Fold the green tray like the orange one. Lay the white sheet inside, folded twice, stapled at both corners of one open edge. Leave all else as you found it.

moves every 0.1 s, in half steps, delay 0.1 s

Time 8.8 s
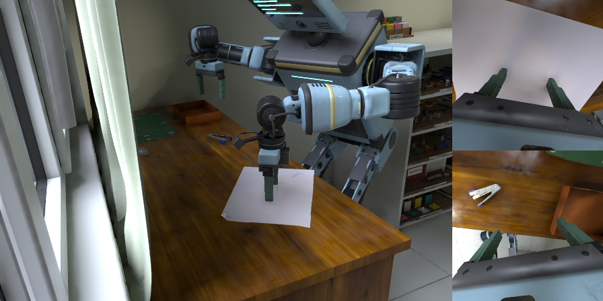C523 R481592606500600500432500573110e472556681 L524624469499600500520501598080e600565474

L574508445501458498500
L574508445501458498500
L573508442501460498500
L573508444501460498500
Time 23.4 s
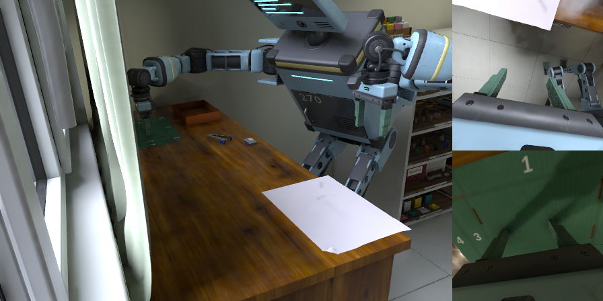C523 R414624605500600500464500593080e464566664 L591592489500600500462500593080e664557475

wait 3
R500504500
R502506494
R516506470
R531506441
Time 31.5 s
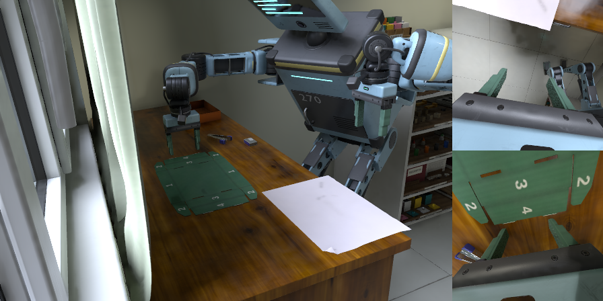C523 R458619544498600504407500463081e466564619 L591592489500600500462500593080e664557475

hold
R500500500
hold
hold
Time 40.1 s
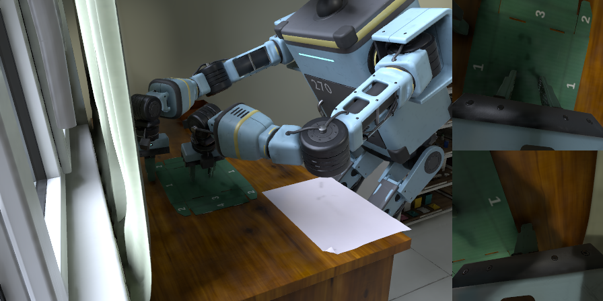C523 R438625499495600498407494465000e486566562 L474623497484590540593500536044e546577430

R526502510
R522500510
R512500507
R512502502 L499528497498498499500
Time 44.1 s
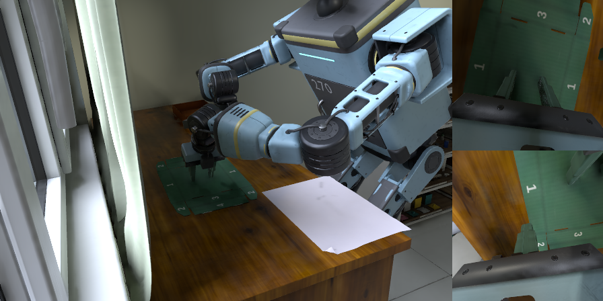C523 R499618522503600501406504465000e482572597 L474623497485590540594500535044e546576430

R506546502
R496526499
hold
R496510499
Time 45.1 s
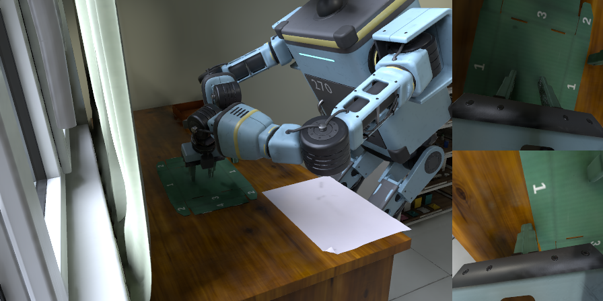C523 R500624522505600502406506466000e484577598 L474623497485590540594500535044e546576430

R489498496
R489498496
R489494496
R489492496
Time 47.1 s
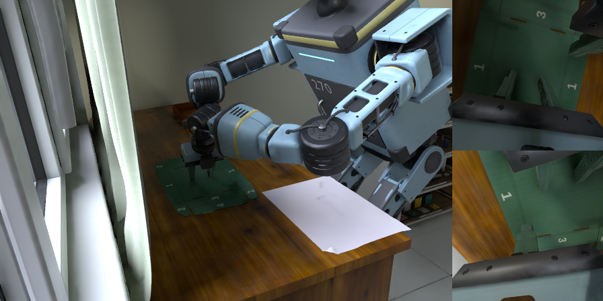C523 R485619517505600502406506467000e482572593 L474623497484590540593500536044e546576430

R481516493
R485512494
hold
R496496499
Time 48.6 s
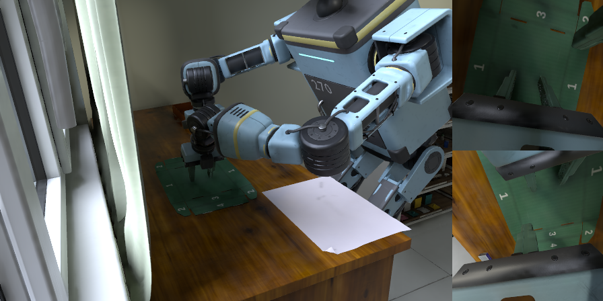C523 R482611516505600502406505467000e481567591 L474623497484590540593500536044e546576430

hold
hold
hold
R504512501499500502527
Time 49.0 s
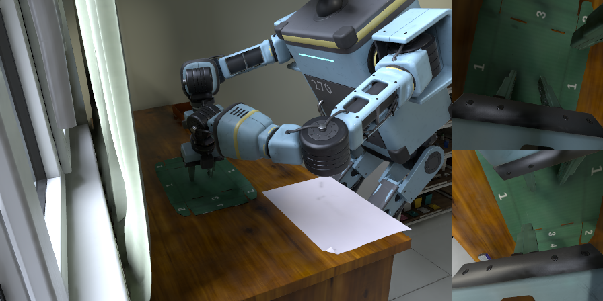C523 R482611516505600502406505467000e481567591 L474623497484590540593500536044e546576430

R511522504498500506540
R513526505498498506540
R513524505498498506540
R513524505498500506540
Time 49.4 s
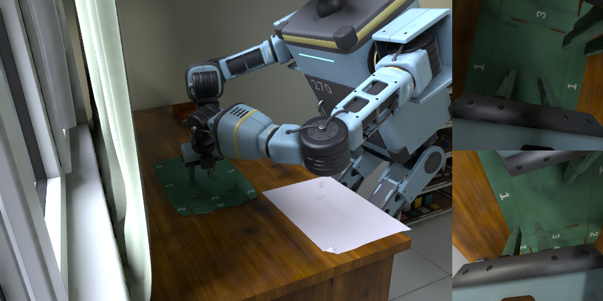C523 R484615516502600500406502466034e481569593 L474623497484590540593500536044e546576430

R512526507498500506539
R512524507498498506500
R513524505499498504500
R506522502499500502500
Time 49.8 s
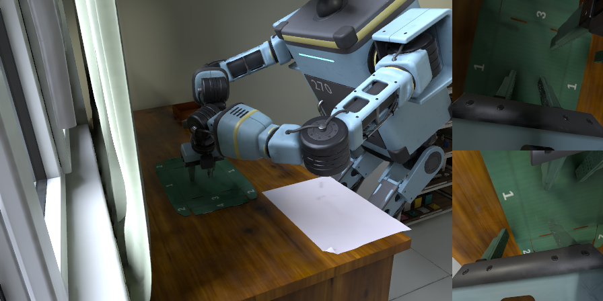C523 R488620518497600499406497465080e482572595 L474623497484590540593500536044e546576430

R498520499
R496518499
R496516499
R496512499
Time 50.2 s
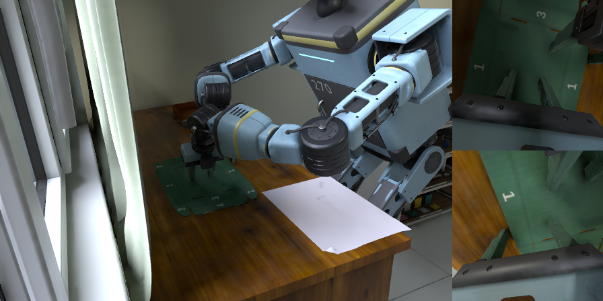C523 R488624518496600499406496465080e483574596 L474623497484590540593500536044e546576430

hold
hold
R493504497
R489500496
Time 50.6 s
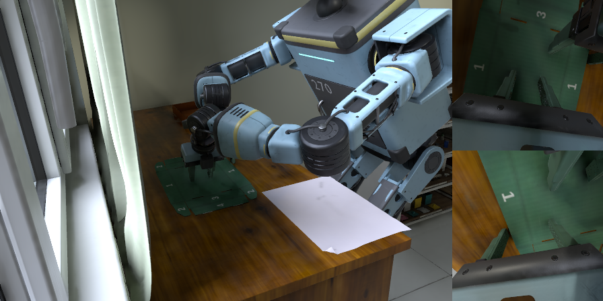C523 R488624518497600499406497465080e483574596 L474623497484590540593500536044e546576430

R484500496
R487500495
R489496496
R487492495
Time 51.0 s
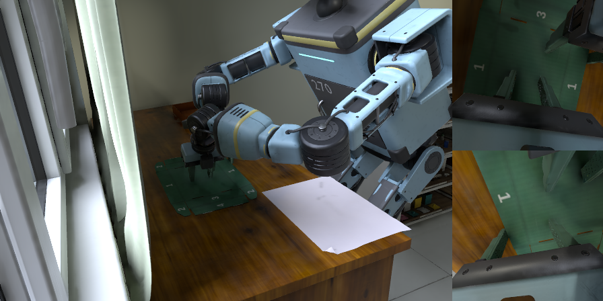C523 R486624517497600499406497465081e483574595 L474623497484590540593500536044e546576430

R487488495
R489486496
R485486494
R485486494
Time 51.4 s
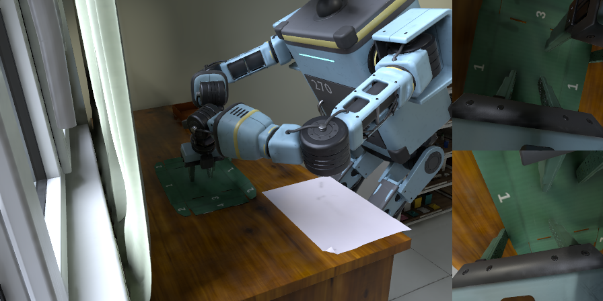C523 R486622517497600499406497465081e483573595 L474623496484590540593500536044e546576430

R485490494
hold
hold
hold
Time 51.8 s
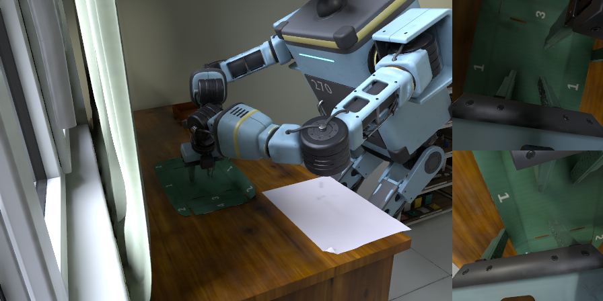C523 R485620517497600499406497465081e482572594 L474623496484590540593500536044e546576430

R485494494
R478486491
R472484489
R472490489
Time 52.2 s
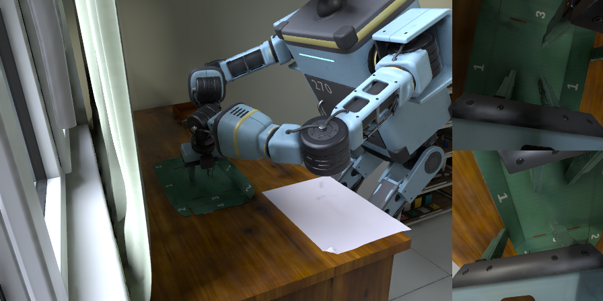C523 R483618516498600499406497465081e482571594 L474623496484590540593500536044e546576430

R472494489
R474498490
R471504491
R469510491
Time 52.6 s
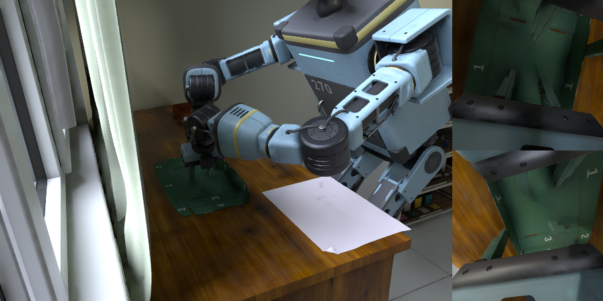C523 R478616514497600499406497465081e481569592 L474623496484590540593500536044e546576430

R469514491
R472520489
R474524490e501500492
R475524493e501498492
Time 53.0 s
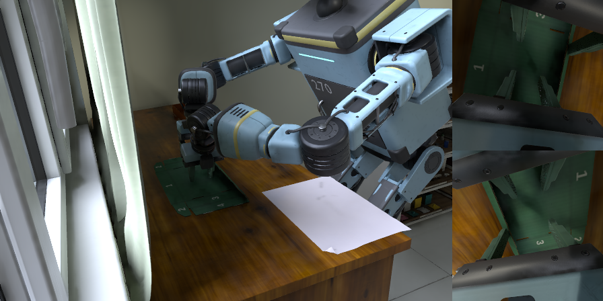C523 R473619512497600499406497465080e481570590 L474623496484590540593500536044e546576430

R477520493
R477520493
R479518494
R481510495
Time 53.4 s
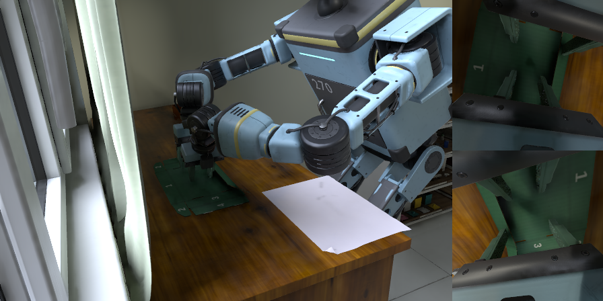C523 R471621511500600500407499464083e482569588 L474623496484590540593501536043e546576430

R479474494
R471440491
R454450485499502504500
R438484478501500496500
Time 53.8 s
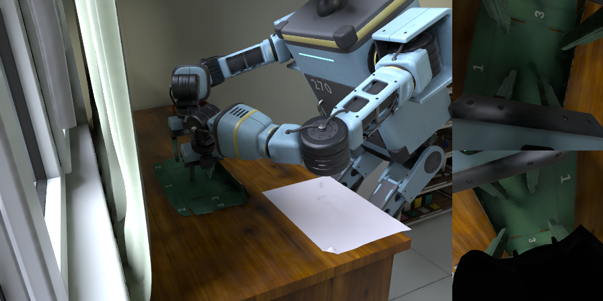C523 R467613510497600499406497465080e481566587 L474623496484590540593500536044e546576430

R427508472502500494500
R429516473502500494500
R444538479502500494500
R461556485502500494500
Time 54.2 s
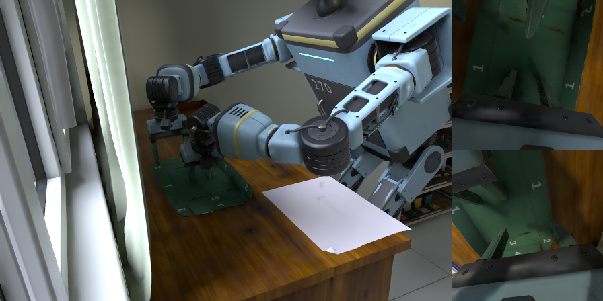C523 R453614505502600501406502465080e481563577 L474623496484590540593500536044e546576430

R479550492
R493530497
R499520502
R502518501
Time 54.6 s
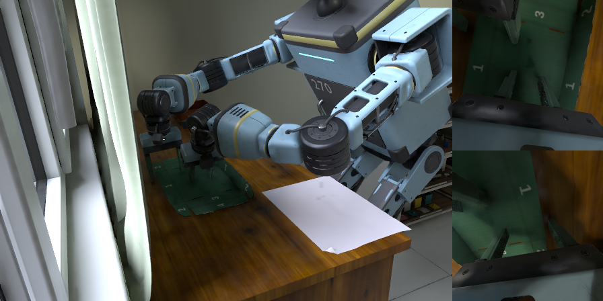C523 R450623504504600502406504465080e483565571 L474623496484590540593500536044e546576430

R500512500
hold
hold
R503506497499498497500
R506506496499496497500
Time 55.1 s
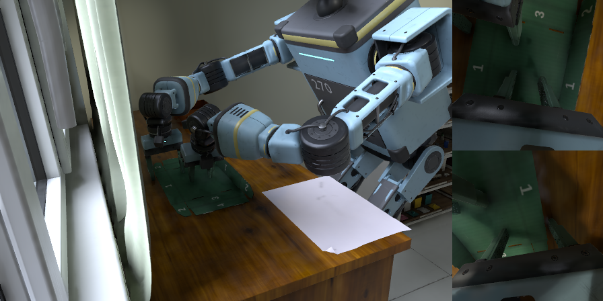C523 R450624504503600502406503465080e483566572 L474623496484590540593500536044e546576430

R510506497501496498500
R511508500
R508504501501498498500
R506500500
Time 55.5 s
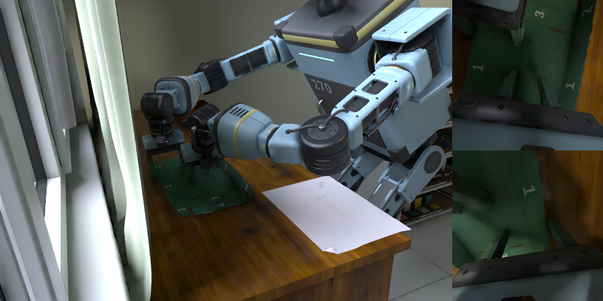C523 R451624504502600501407503464081e483567572 L474623496484590540593500536044e546576430

R504494500
R504488500e495488502
R508484501
R509484504
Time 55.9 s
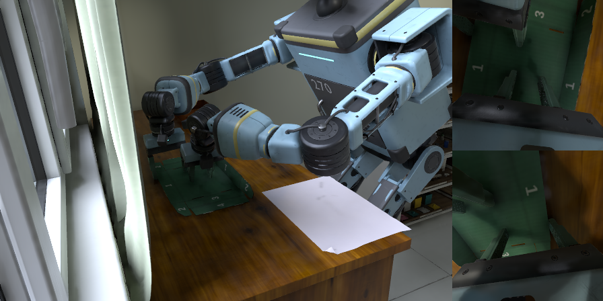C523 R452623504503600502407503464081e483566573 L474623496484590540593500536044e546576430

R503490503
R499496502
hold
hold
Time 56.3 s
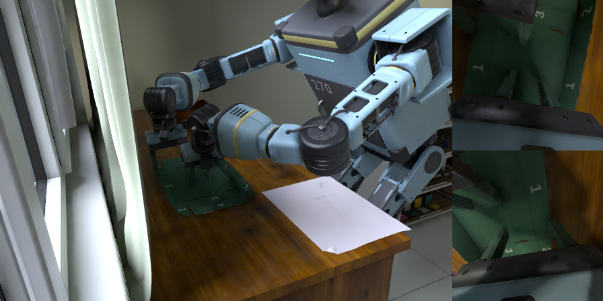C523 R453621504503600502407504464080e482565574 L474623496484590540593500536044e546576430

R483504494499500502474
R466504487499500504460
R461504483498500506460
R461504483498500506460
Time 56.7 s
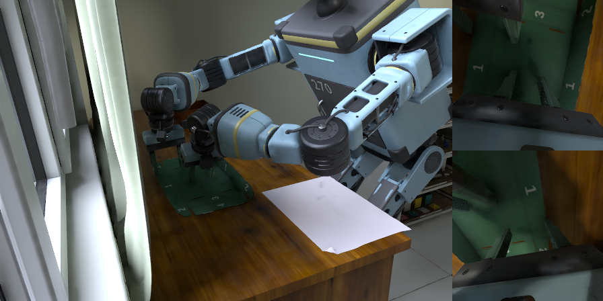C523 R450621503502600501407502464060e483565572 L474623496484590540593500536044e546576430

R461504485498500506460
R461504485498500506469
R463504486497500507500
R464504487
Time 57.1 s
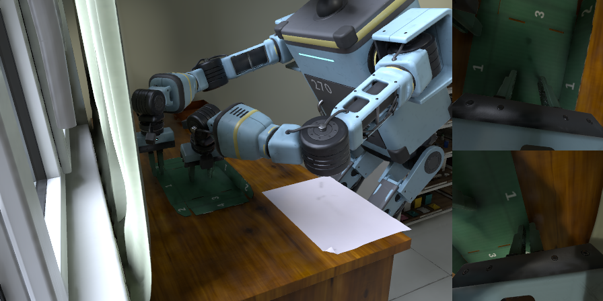C523 R442621500498600500407498464003e484563565 L474623496484590540593500536044e546576430

R478510491499500504500
R491518496
R497522501
R498520499
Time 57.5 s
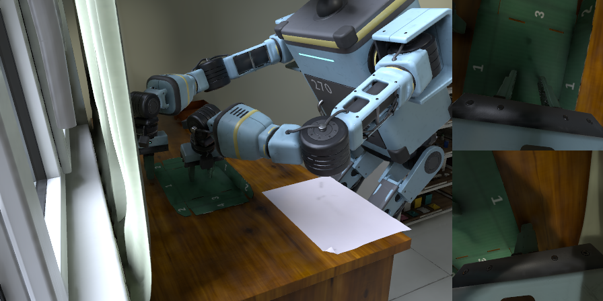C523 R438623498495600498407495464000e486562561 L474623496484590540593500536044e546576430

hold
R498510499
hold
hold
R503510503
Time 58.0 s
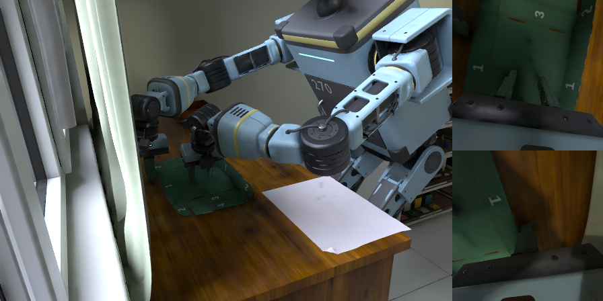C523 R438625498495600498407495464000e486563561 L474623496484590540593500536044e546576430

R508510507
R510510508
R510512508
R511512506
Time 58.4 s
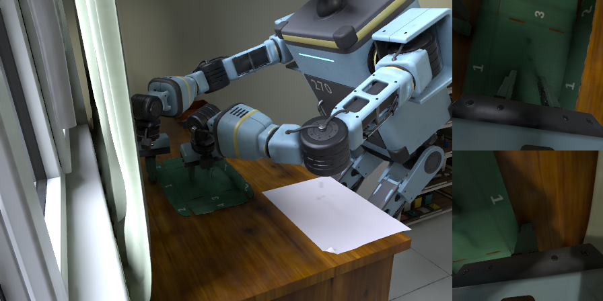C523 R439625499494600498407494464000e485564563 L474623496484590540593500536044e546576430

R511510506
R511506506
R511500506
R509492504
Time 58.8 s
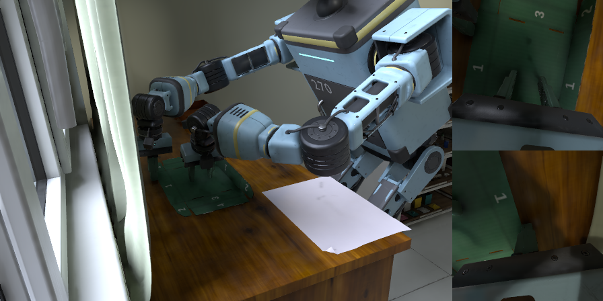C523 R440625499494600498407494464000e485565566 L474623496484590540593500536044e546576430

R511486504
R513484505
R516486504
R515492501
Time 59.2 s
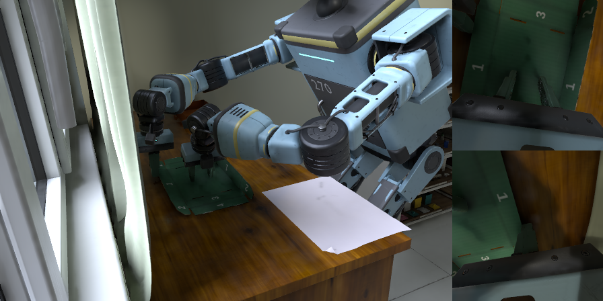C523 R441622500493600498407493464000e484564568 L474623497485590540593500536044e546576430

hold
hold
hold
R512496502500502496500
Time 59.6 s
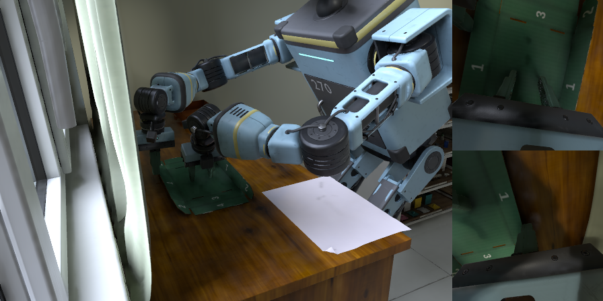C523 R442621501493600498407493464000e483564569 L474623497485590540593500536044e546576430

R515488506e494490517
R521486508501502496500
R524490509
R528496511
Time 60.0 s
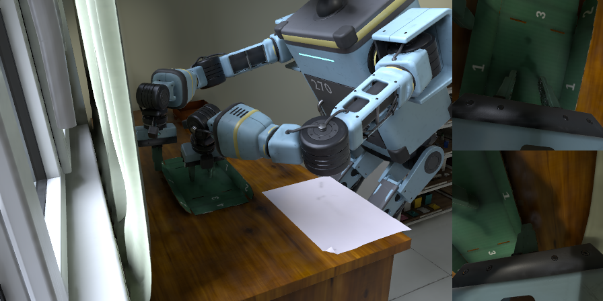C523 R444617502493600498406493465000e482562572 L474623497484590540593500536044e546576430

R528500511
R528510511
R530518511
R530526511
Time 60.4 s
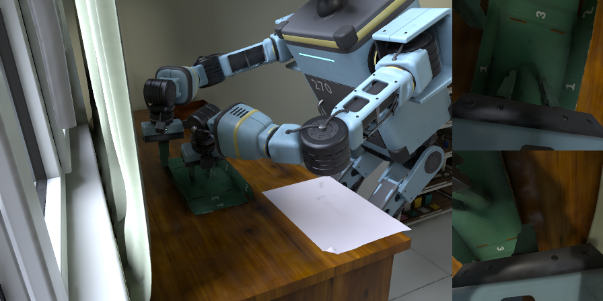C523 R449616503493600498406493466000e481562576 L474623497484590540593500536044e546576430

R528534511
R524538509
R521528508
R516524508
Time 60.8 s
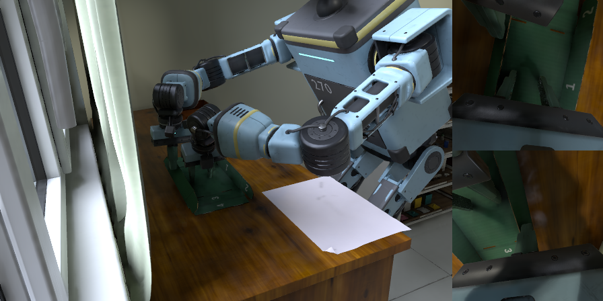C523 R455620505494600498406494466000e481566580 L474623497484590540593500536044e546576430

R516522508
R514520508
R515512506
R515474506
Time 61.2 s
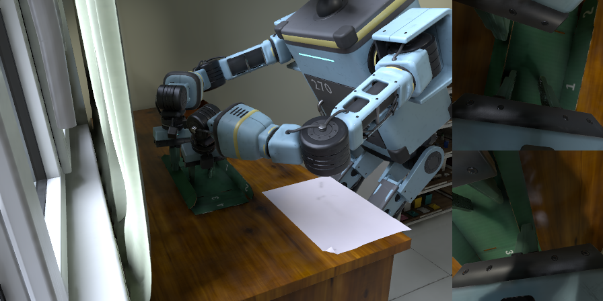C523 R455621506493600497406492466000e481567581 L474623497485590540594500535044e546576430

R519438507
R511444504
hold
hold
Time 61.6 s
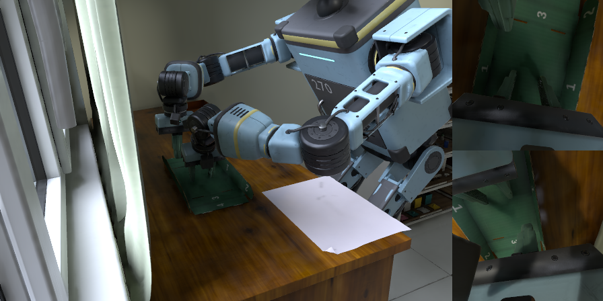C523 R458611507494600498406494465000e480563583 L474623497485590540594500535044e546576430

hold
hold
hold
hold
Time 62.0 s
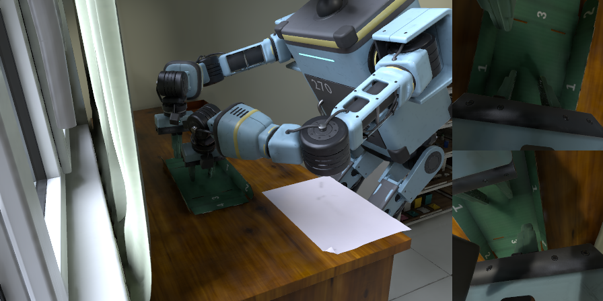C523 R458611507495600498406495465000e480563582 L474623497485590540594500535044e546576430

R460502487
R426506474
R428520475500502500500
R453534484
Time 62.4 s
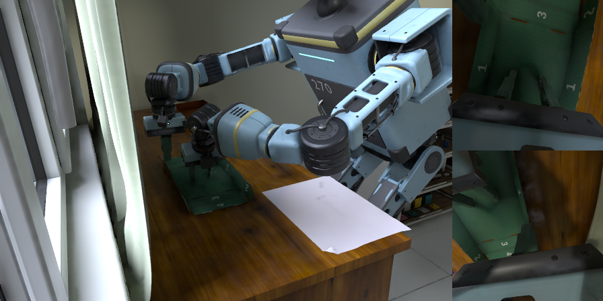C523 R449612503495600499406495466000e481562577 L474623497485590540594500535044e546576430

R488530498e502504494
R519518507
R532510512
R532512512
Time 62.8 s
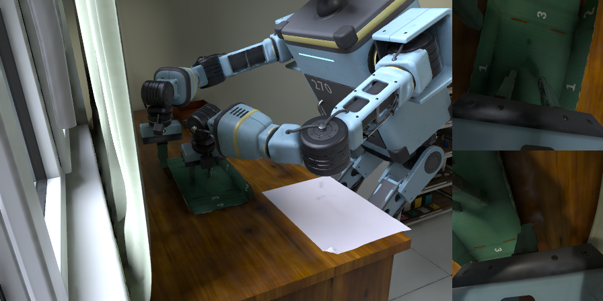C523 R449617503494600498406494466000e481562575 L474623497485590540594500535044e546576430

R528518511
R524522509
R521528508
R515532506
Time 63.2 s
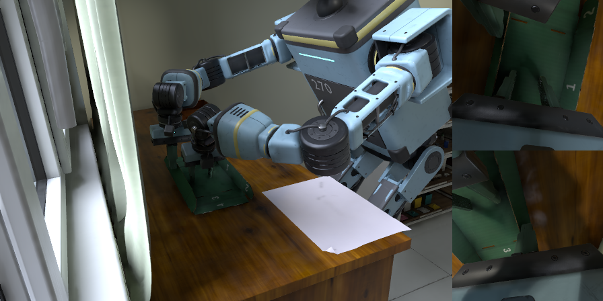C523 R455619506494600498406494466000e481565580 L474623497485590540594500535044e546576430

R506532502
R502536501
hold
hold
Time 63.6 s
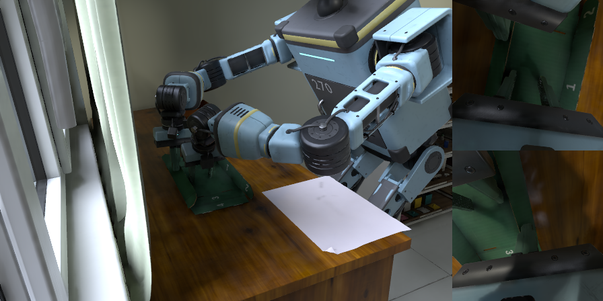C523 R456621506494600498406494466000e482567581 L474623497484590540594500535044e546576430

hold
R500524500
R502484501
R511446504501500498500
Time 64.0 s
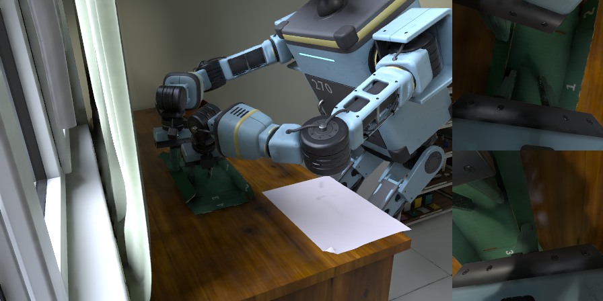C523 R456621506494600498406494466000e482567581 L474623497485590540594500535044e546576430

R547446516501500496500e492480527
R579476530502500494500e495498541
R593498536503500493500e500512545
R596502534503500493500
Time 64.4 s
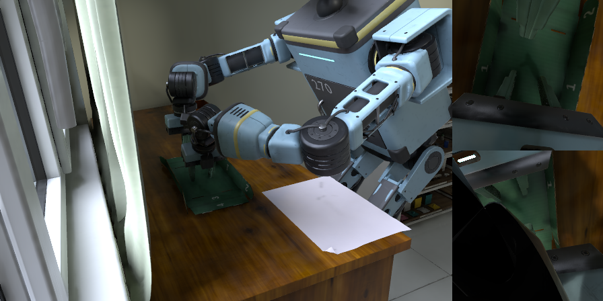C523 R468613510497600499406497466000e480564586 L474623497485590540594500535044e546576430

R598500535503500493500
R595504536503500493500
R579516530504500491500
R554528521504500491500
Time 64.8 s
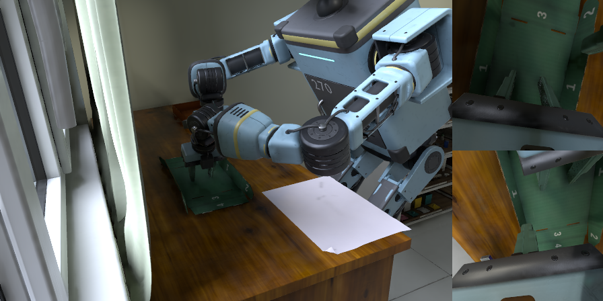C523 R489613518502600501406502466000e481568594 L474623497485590540594500535044e546576430

R518526505
R481516493
R464510488
R462512488
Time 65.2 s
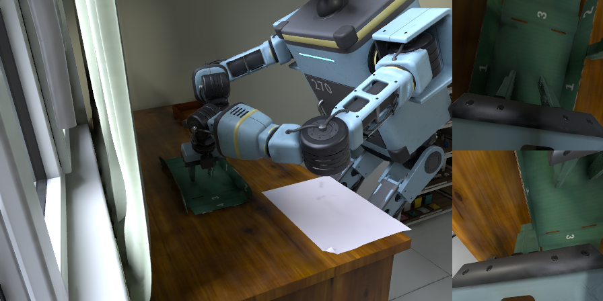C523 R491617519505600502406505466000e482572595 L474623497485590540594500535044e546576430

R466516487
R470522489
R476526491
R481528493
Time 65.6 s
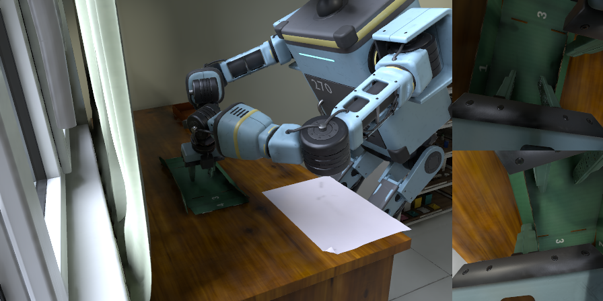C523 R485620517505600502406506466000e482572593 L474623497485590540594500535044e546576430

R487530495
R491534496e502506501
hold
hold
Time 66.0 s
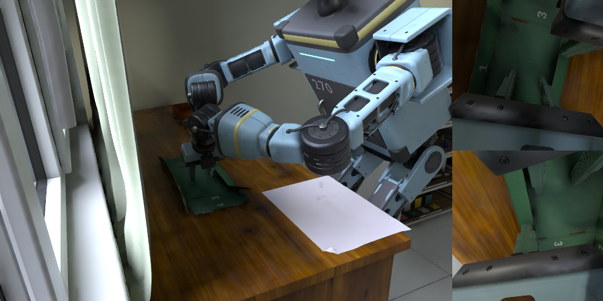C523 R484621516505600502406505466000e482572592 L474623497484590540594500535044e546576430

R494528498
R493520497
R491480496
R487442495
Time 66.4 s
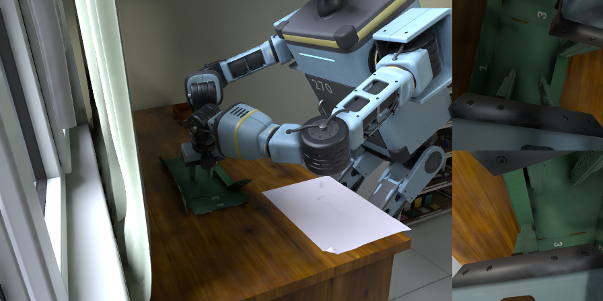C523 R484621516505600502406506466000e482572592 L474623497484590540594500535044e546576430

R487446495
R496478499
hold
R498500499
